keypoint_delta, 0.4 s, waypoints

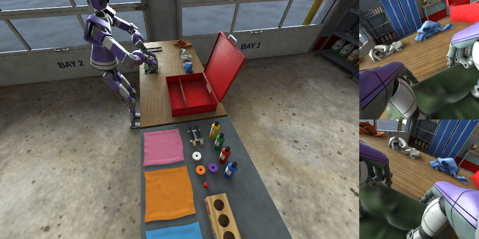R -288 859 1431, -4 98 22, 98 0 18, 38, tips 16 10 125, 16 82 127, 6 44 71, -10 40 63. L -305 859 1537, 4 98 -22, -98 0 -18, 50, tips 16 -2 125, 15 -90 127, 6 -44 73, -10 -40 64. Base. Camera 1734, -1 76 64, 100 2 0

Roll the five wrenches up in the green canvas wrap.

R500501499514500502488500497t500512498i500492499m500500495r500500496 L501501500535500508464500495t500480499i501517499m500500495r500500496 B500500500
